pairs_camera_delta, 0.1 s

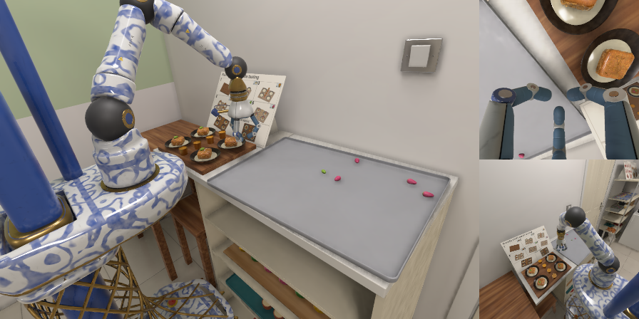R 14 -77 959, 11 88 46, 37 -46 80, 27, tips 0 -21 133, 19 11 133, -18 11 133. Base. Camera 460, -11 -88 -46

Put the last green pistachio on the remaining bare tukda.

position x=+57 y=+10 z=-33 rotation rx=+1.9 ry=+13.0 rz=+6.2 thumb thumb_x=+0 thumb_y=+0 thumb_z=+0 index index_x=+0 index_y=+0 index_z=+0 middle middle_x=+0 middle_y=+0 middle_z=+0 | base forward=+0 left=+0 turn_left=+0.0
